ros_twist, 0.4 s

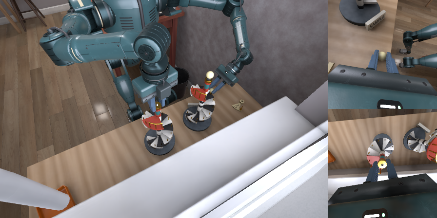R 569 -170 269, 1 0 -100, -8 100 0, 23. L 479 201 26, -5 -70 -71, -100 7 0, 22. Base. Camera 833 -307 677, -49 29 -82, 53 85 -1

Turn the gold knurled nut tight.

right_twist: {linear: {x: 0.000, y: 0.000, z: -0.005}, angular: {x: 0.00, y: -0.01, z: -0.48}}
right_gripper: {position: 0.000}
left_twist: {linear: {x: 0.000, y: 0.000, z: 0.000}, angular: {x: 0.00, y: 0.00, z: 0.00}}
left_gripper: {position: 0.000}
cmd_vel: {linear: {x: 0.000, y: 0.000}, angular: {z: 0.000}}
